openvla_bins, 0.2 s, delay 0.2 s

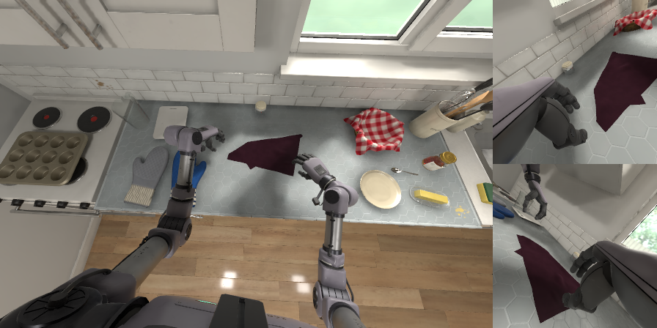R 233 15 740, -24 -7 97, -45 -88 -17, 39, tips 15 20 124, 23 74 125, 5 74 125, -13 74 122, -34 75 109. L -134 -91 775, 21 45 87, -53 80 -28, 40, tips 15 -19 124, 23 -74 126, 5 -74 125, -13 -75 122, -34 -75 109. Base. Camera 797, 0 -36 -93

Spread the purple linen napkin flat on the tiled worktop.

128 129 131 128 128 128 105 128 128 128 128 128 128 128 128 128 128 128 128 128 128 128 136 135 133 165 151 149 106 128 128 128 128 128 128 128 128 128 128 128 128 128 128 128 128 128 128
